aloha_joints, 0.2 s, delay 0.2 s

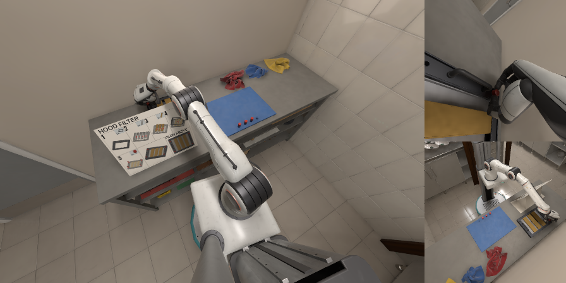R joints -17 70 45 -123 -44 91, 858 345 883, 36 -2 -93, 16 99 4, 9, tips 24 45 154, 25 87 156, 9 64 90, -15 61 80, -31 59 73. Torso joints 591. Base. Camera 6 137 1640, 47 -15 -87, -31 -95 0
[-0.296, 1.216, 0.786, -2.144, -0.771, 1.588, 0.07, 0.024, 0.045, 0.154, 0.025, 0.087, 0.156, 0.009, 0.064, 0.090, -0.015, 0.061, 0.080, -0.031, 0.059, 0.073, 0.591, 0.000, 0.000, 0.000]

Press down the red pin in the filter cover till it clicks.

[-0.297, 1.150, 0.831, -2.189, -0.775, 1.621, 0.09, 0.024, 0.043, 0.155, 0.024, 0.091, 0.157, 0.009, 0.062, 0.104, -0.014, 0.057, 0.090, -0.031, 0.056, 0.083, 0.591, 0.000, 0.000, 0.000]
